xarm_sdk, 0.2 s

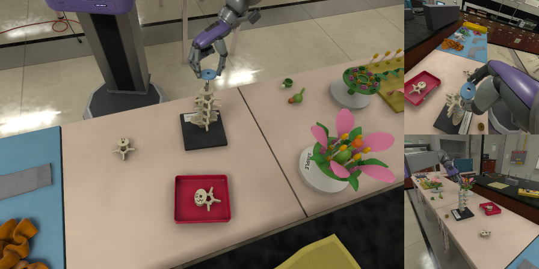R 533 517 1082, 40 7 -91, 18 -98 0, 42, tips 15 15 122, 24 73 123, 7 73 123, -8 29 65, -17 31 57. Base. Camera 1023 482 1551, -51 4 -86, -1 100 6
arm.set_servo_cartesian([532.7, 517.4, 1081.6, 179.8, -23.9, 10.6])
arm.set_gripper_position(385)
arm.move_thumb(15.2, 15.4, 122.0)
arm.move_index(24.2, 72.5, 123.2)
arm.move_middle(6.6, 72.6, 123.4)
arm.move_ring(-7.8, 28.7, 64.5)
arm.move_little(-16.9, 31.0, 56.7)
base.move(0.0, 0.0, 0.0)

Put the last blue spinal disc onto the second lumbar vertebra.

arm.set_servo_cartesian([532.4, 519.0, 1080.1, 180.1, -23.9, 10.6])
arm.set_gripper_position(244)
arm.move_thumb(16.0, 24.8, 120.9)
arm.move_index(23.8, 67.4, 122.8)
arm.move_middle(6.5, 67.6, 122.3)
arm.move_ring(-8.0, 29.2, 63.1)
arm.move_little(-16.5, 31.1, 57.4)
base.move(0.1, 0.0, 0.0)
